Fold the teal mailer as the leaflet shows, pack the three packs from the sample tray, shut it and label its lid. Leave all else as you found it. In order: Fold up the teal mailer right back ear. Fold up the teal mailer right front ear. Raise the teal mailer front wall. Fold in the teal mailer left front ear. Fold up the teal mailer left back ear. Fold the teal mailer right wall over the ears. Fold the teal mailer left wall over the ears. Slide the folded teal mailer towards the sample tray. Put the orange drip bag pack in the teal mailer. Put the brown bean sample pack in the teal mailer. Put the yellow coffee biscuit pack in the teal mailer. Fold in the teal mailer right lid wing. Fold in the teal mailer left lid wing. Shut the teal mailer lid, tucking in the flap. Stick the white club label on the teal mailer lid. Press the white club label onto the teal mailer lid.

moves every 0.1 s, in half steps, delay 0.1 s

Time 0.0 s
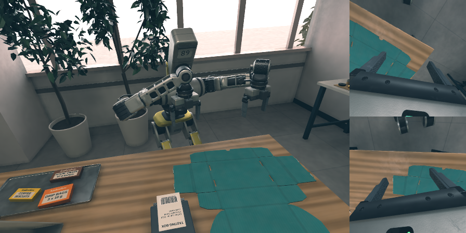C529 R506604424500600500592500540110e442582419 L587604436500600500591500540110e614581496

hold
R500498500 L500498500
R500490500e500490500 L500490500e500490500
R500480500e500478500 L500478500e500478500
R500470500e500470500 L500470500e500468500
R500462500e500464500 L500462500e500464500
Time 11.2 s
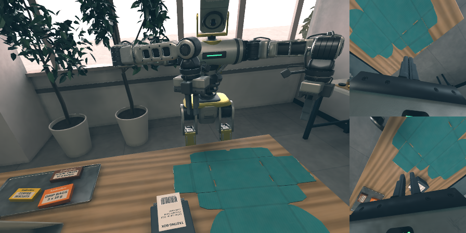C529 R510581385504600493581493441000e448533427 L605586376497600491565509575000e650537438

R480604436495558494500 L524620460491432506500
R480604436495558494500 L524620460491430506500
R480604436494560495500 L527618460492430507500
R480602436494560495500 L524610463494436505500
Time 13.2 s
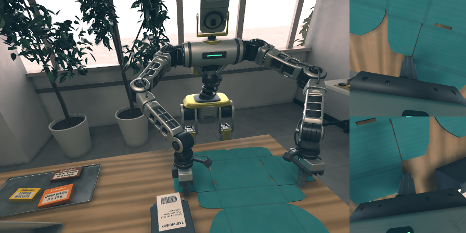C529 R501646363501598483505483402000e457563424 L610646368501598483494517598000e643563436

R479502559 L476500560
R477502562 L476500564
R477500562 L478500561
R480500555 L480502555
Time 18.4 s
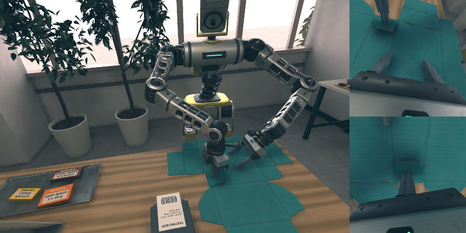C529 R532644379500600500524500403000e477562417 L557644402426567495494500600082e647579449

R497494528500528500500
R490484557500510497500
R474480587500500490500e415478518
R452482606501500481500
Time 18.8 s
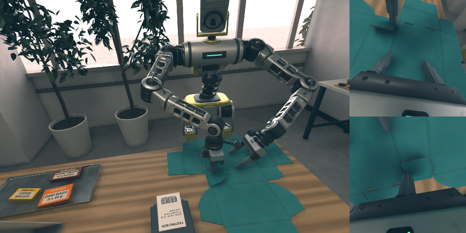C529 R531642387502600500505499400000e472562418 L557644402426567495494500600082e647579449

R424486618503500472500
R401492626505498466500
R395500627504498464500
R398508623503500462500
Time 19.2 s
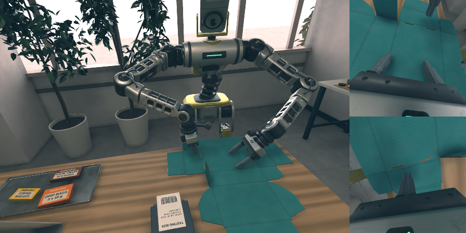C529 R510639417526596501506500400000e434558440 L557644402426567495494500600082e647579449

R409516615504500461500
R425520599503498462500
R453516557500500476500
R481508519
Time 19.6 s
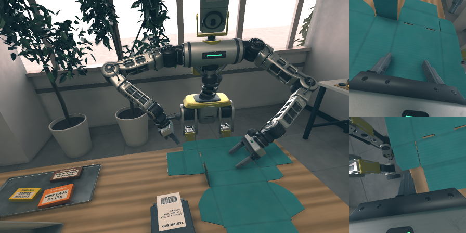C529 R494642437550587502505499400000e418552468 L557644402426567495494500600082e647579449

hold
hold
hold
R500500500
R504510501
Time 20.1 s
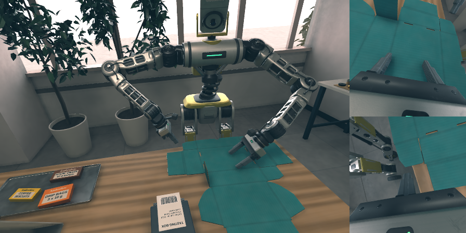C529 R494642437550587502505499400000e418552468 L557644402426567496494500600083e647579449

R515534503502496501500
R526548504e518528459
R530540502500496500500e519526460
R527520500e514518473
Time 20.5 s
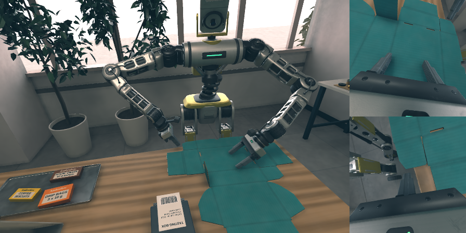C529 R497649438550587504507500400000e420556463 L557644402426567496494500600083e647579449

R517498500500500500500e504504491
R513474499
R520448497
R534434495
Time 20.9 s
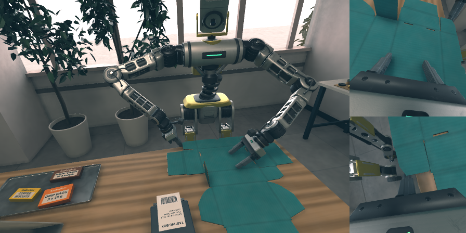C529 R501647438549587504508500400000e421556461 L557644402426567495494500600082e647579449

R547436493
R559450491501500506500
R570466492500500520500
R576488494498500533500e577534388
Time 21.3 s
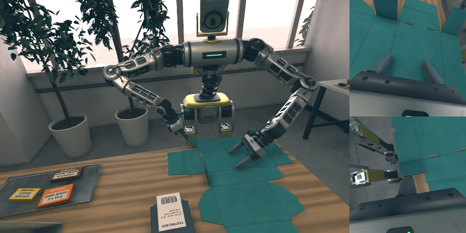C529 R512635437546589504508500400000e426558452 L557644402426567495494500600082e647579449

R576512498496500546500
R563534501497500552500
R547550500496500549500
R529550501496500539500
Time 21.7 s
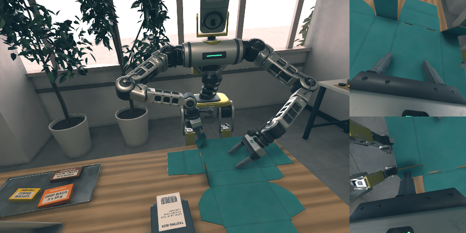C529 R527639437514599502508501400000e453568428 L557644402426567495494500600083e647579449

R513528502497500520500
R510500500494500505540
R526474499480500497540
R541462498468500496540
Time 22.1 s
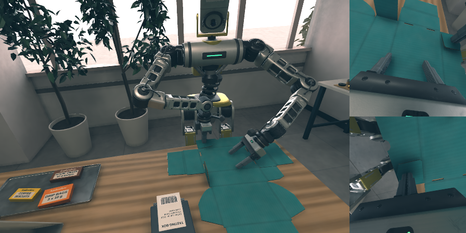C529 R530643437500600496508496400034e463571424 L557644402426567495494500600082e647579449

R547472497464500499540
R541486495470500498540
R522494496484500498530
hold
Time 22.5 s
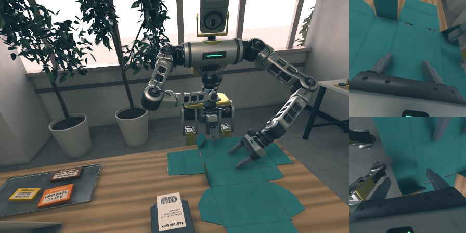C529 R539637437502596473508473404110e473573422 L557644402426567495494500600082e647579449

hold
hold
hold
hold
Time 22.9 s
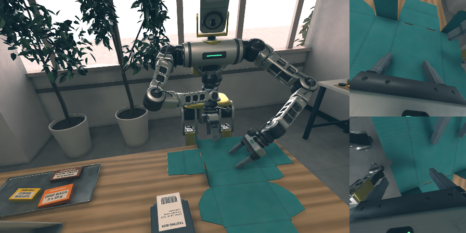C529 R539637437502596473508473404110e473573422 L557644402426567495494500600082e647579449

hold
R503532492491500499500
R506556485486502499500
R505540479491500499500
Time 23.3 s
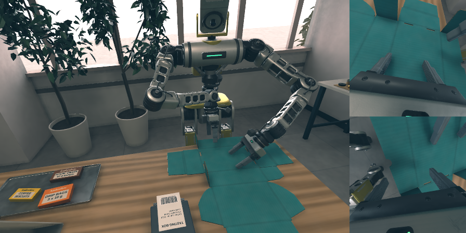C529 R540642436502595469507469405110e475576423 L557644402426567495494500600082e647579449

R502506474
R500480483
R500464493
R502452487
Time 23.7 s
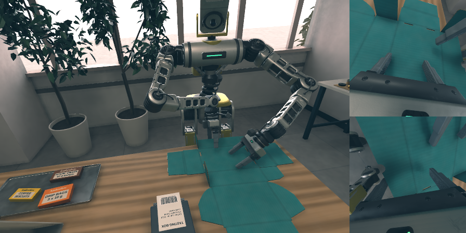C529 R540642432503594467507466406110e474574422 L557644402426567495494500600082e647579449

R502446477
R503448462502502501500
R504458454507502500500
R506476445519500501500
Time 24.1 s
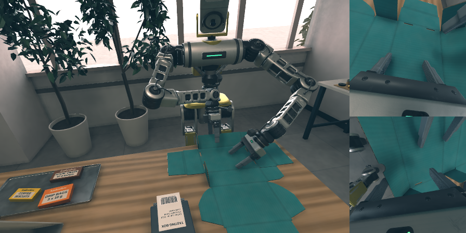C529 R540632427502595469507469405110e472567420 L557644402426567495494500600082e647579449

R505496442530500502500
R506524445536502501500
R504548454536502501500
R501566471527500500500
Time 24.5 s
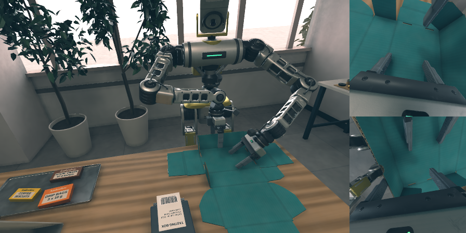C529 R541633417500600492508492401110e471565420 L557644402426567495494500600083e647579449

R499572487516500499500
R498550496507500500500
hold
R501506496
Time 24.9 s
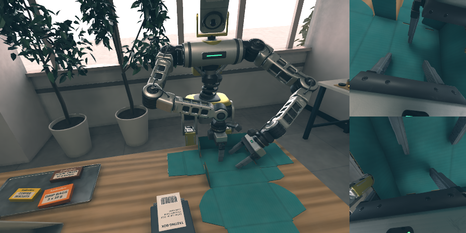C529 R541643415500600504508504400110e472570421 L557644402426567495494500600083e647579449

hold
R501506496
R500518493500500500500
R499528492502500501500 L506514505
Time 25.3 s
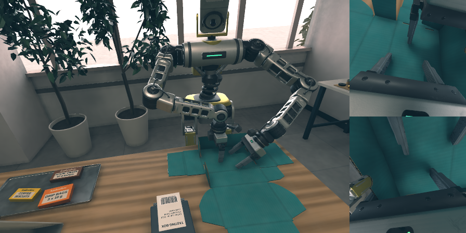C529 R541644415500600504508504400110e472570421 L557644402426567495494500600083e647579449

R499522492 L519490509500498493500
R499520494 L534460515500496493460
L556436531500496490460
L581432559501498486460
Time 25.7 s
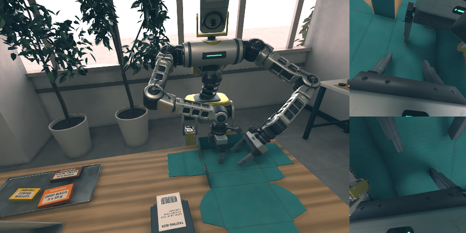C529 R542646414500600502508502400110e473571421 L561640404428569494492500600065e651575451

L590436578501500486460
L588444589502502487460
L585462597502502487488
L580484598502500487500
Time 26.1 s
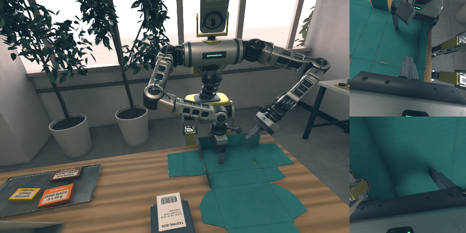C529 R542646414500600501508501400110e473571421 L581625423436577494491501600000e670557472

L557526574503500490500
L532558538504502491500
L511558495
L497538460501500498500
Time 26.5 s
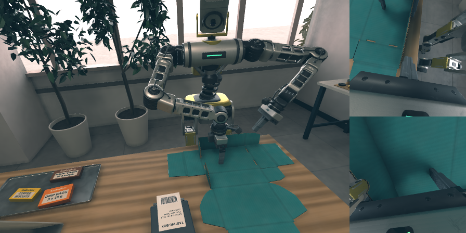C529 R542646414500600501508501400110e473571421 L592631436443582495492500600000e672555479

L484518437e480524446
L475506425
L457502434
L438500452
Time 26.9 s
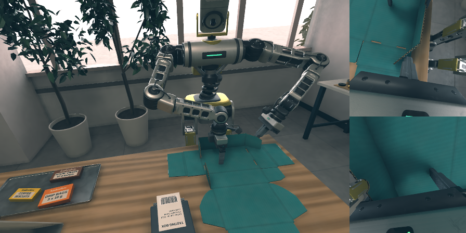C529 R542646413500600501508501400110e473571421 L588635423443582495492500600000e667561467

L428500480
L429500503
L437500526
L452502539
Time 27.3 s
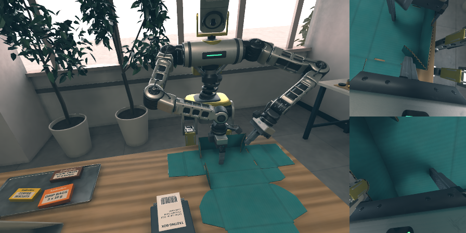C529 R542646413500600501508501400110e473571421 L574635419443582495492500600000e662565459

L474502528
L498500506498502499500
L534496480493518490500
L573492451483536480500
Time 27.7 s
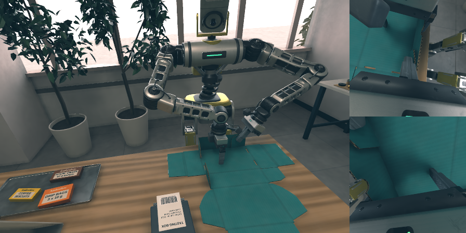C529 R542646413500600501508501400110e473571421 L568635424443582494492501600000e661567458

L596492429472556470500
L601498423467574464500
L592504411467588461500e484472461
L582510401471594462500
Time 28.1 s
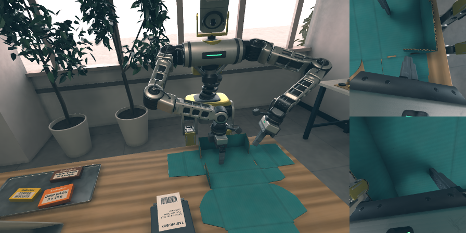C529 R542646413500600501508501400110e473571421 L587633411460592497533517593000e662560456

L575518394478598459500
L566524399485594459500
L539516437492560474500
L514508478
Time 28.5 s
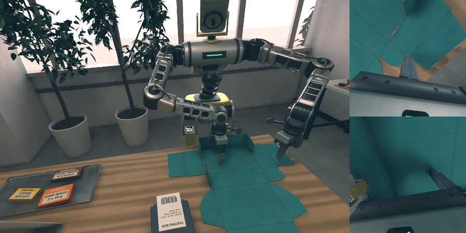C529 R542646413500600501508501400110e473571421 L603636390487599500589512544000e653558443

hold
hold
L500502497
hold
L502514487499518494500
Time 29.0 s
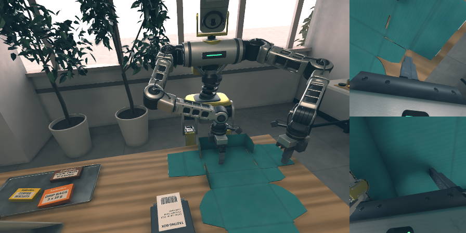C529 R542646413500600501508501400110e473571421 L605637387491600499593509536000e651558441

L509538467499548484500
L510550465500550483500
L501542481501526491500
L494526495
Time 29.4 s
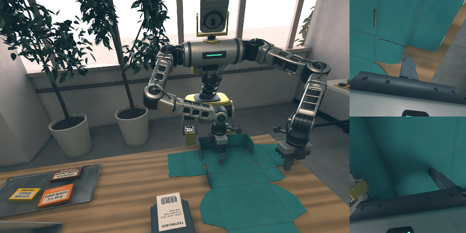C529 R542646413500600501508501400110e473571421 L606643383499600500599501511000e645561437

L487512498
L485502497
L491496499
L492490497499500502500
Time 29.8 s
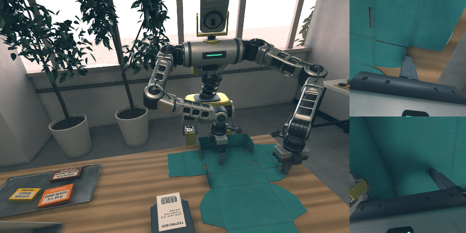C529 R542646413500600501508501400110e473571421 L604647382501600500600499509000e642562435

L491482499
L485472497
L478462496
L470456498
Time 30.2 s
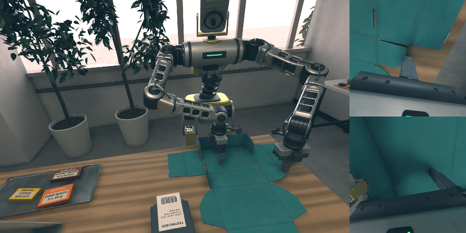C529 R542646413500600501508501400110e473571421 L604642382501600500600499509000e643560435

L458454497
L446462496500486503500
L432476495500458503500
R498516503509498501493 L420496494500430503500e456502473
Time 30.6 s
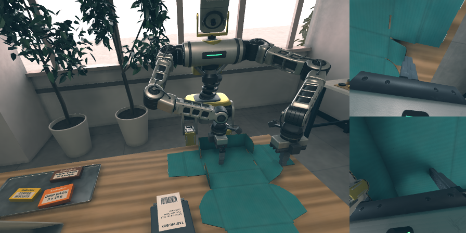C529 R542646413500600500507500400110e473571421 L596631381502600499598498517000e640556432

R498516499 L411518492499410504500e446516473
R497516500510498500500 L424530492500400503500e445524477
L438540494499398502500e447528484
L455550494499398502500
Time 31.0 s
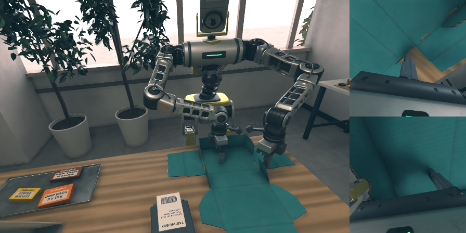C529 R542646413500600501508501400103e473571421 L579635380500600500566500575000e628561427

L472552494499400502500
L485540497500414500500
L494520498500434500500
L503492500504460501540
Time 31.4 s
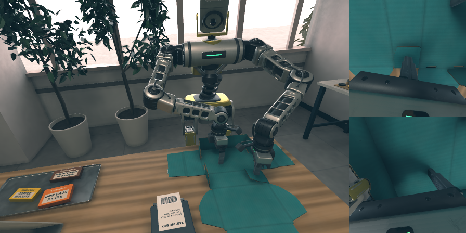C529 R542646413500600501508501400103e473571421 L574644380500600500510500599000e623566426

L510466503512484501540
L522462504512496501540
L535476503507500500540
L540492502503500500538
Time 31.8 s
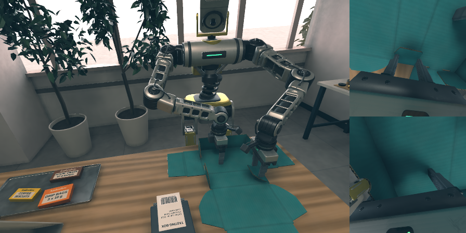C529 R542646413500600501508501400103e473571421 L577638380499600506491494599061e627563427

L537500500
L526502499
L513502499
hold
